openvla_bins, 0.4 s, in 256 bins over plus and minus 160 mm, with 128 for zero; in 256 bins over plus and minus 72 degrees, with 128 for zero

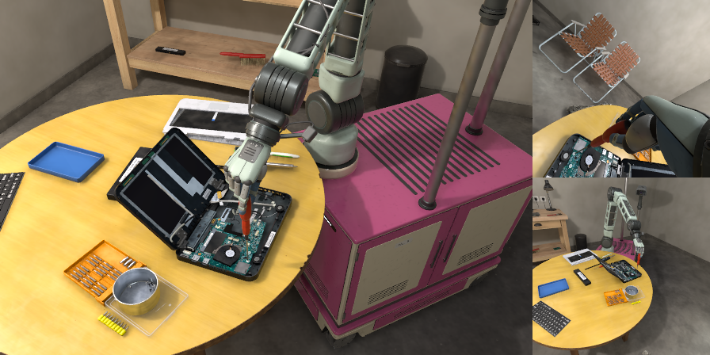R -35 44 833, -11 79 61, -50 49 -72, 3, tips 14 33 104, 16 62 108, 6 35 55, -8 32 49, -18 32 45. Camera 1523, 0 -75 -66

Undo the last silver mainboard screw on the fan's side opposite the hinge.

126 128 129 128 98 102 0 128 128 128 128 128 128 126 126 126 128 128 128 128 128 128
